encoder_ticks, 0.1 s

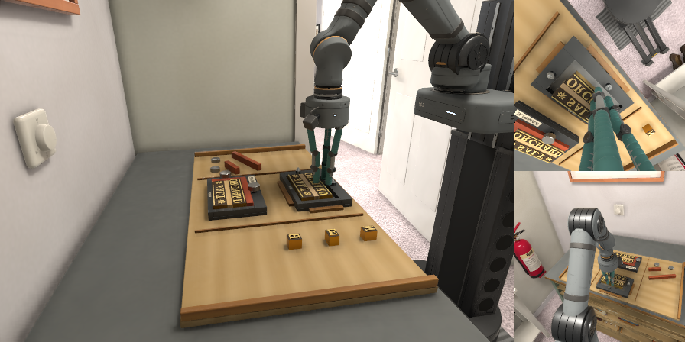R joints -44 34 39 108 -10 38 91, 533 172 860, 1 0 -100, -100 0 -1, 19. Torso joints 755. Base. Camera 799 900 1182, -13 -92 -37, -99 15 -3
1542,2440,2495,3277,1933,2476,3078,19,755,0,0,2048

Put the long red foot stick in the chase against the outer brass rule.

1561,2433,2475,3269,1925,2508,3046,19,755,0,0,2048
